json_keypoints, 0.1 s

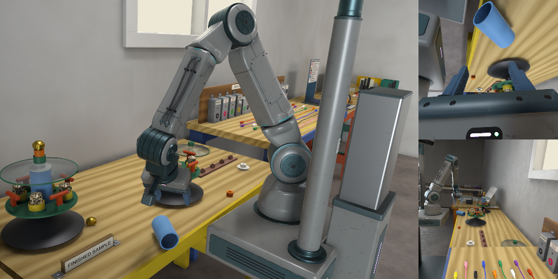R 265 246 144, 24 -53 -81, 91 41 0, 70. Base. Camera -296 884 570, 56 -78 -29, -80 -60 7
{"arm": {"points": [236.4, 310.1, 241.0, 224.5, 227.6, 143.7, 306.4, 264.6, 143.8]}, "base": [0.0, 0.0, 0.000]}

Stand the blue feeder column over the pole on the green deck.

{"arm": {"points": [182.2, 327.6, 207.5, 204.1, 237.7, 118.8, 270.1, 298.8, 118.8]}, "base": [0.1, 0.0, 0.000]}
